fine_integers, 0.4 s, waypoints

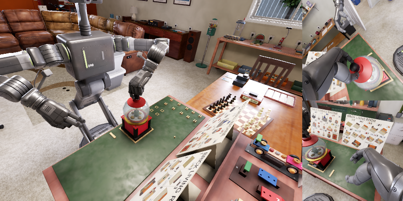R 413 -291 242, -4 54 -84, 100 9 0, 49, tips 15 15 125, 24 79 126, 6 79 126, -10 40 66, -22 39 59. L 473 -8 267, 0 1 -100, 6 100 1, 20, tips 16 -23 124, 15 -70 126, 6 -45 63, -10 -43 56, -22 -42 51. Base. Camera 918 -409 680, -53 61 -59, 72 69 7
41348,-29085,24152,-18044,-19694,-5351,4896,1510,1469,12464,2367,7876,12567,627,7855,12567,-1015,4041,6640,-2176,3909,5930,47342,-771,26720,892,31384,206,2015,1578,-2256,12427,1477,-7029,12582,645,-4512,6263,-991,-4298,5601,-2200,-4212,5081,0,0,0

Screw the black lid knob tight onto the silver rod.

41315,-29215,24132,-18055,-19696,-5357,4941,1500,1458,12465,2364,7882,12564,624,7861,12564,-1021,4050,6589,-2150,3902,5927,47166,-911,26804,-10758,29550,-8,1975,1487,-2253,12426,1479,-7079,12582,647,-4372,7305,-984,-4103,6336,-2211,-4042,5607,7,-3,-1
